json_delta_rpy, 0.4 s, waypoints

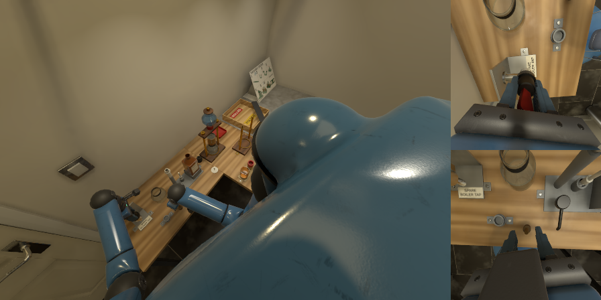R 452 -85 96, 28 9 -96, 29 -96 0, 40. L 556 99 126, 0 0 -100, -98 18 0, 33. Base. Camera 79 -56 914, 40 -46 -79, -75 -66 0

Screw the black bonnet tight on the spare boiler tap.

{"right": {"position": {"x": 0.0, "y": -0.1, "z": 0.2}}, "left": {"position": {"x": 0.2, "y": 0.0, "z": -0.3}, "rotation": {"roll": 0.0, "pitch": 0.0, "yaw": -45.7}, "grip": 0.21}, "base": {"forward": 0.1, "left": -0.1, "turn_left": 0.0}}
